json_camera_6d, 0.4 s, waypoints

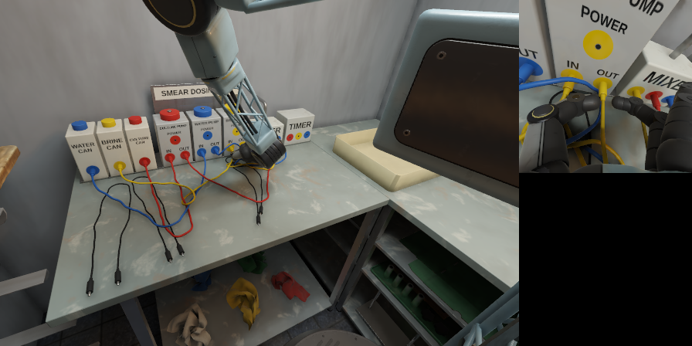R -52 -102 1002, -29 -13 95, 88 -42 21, 17, tips 0 -20 157, 30 123 159, 0 20 159, -30 124 157. Camera 1332, 7 -82 -56
{"arm": {"position": [-0.052, -0.102, 1.002], "rotation": [-0.374, -0.897, -0.235, 0.882, -0.422, 0.208], "gripper": 0.017, "thumb": [0.000, -0.020, 0.157], "index": [0.030, 0.123, 0.159], "middle": [0.000, 0.020, 0.159], "ring": [-0.030, 0.124, 0.157]}}

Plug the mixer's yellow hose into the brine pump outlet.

{"arm": {"position": [-0.051, -0.100, 0.954], "rotation": [-0.440, -0.893, -0.092, 0.862, -0.448, 0.238], "gripper": 0.022, "thumb": [0.000, -0.025, 0.158], "index": [0.030, 0.125, 0.156], "middle": [0.000, 0.020, 0.160], "ring": [-0.030, 0.125, 0.156]}}
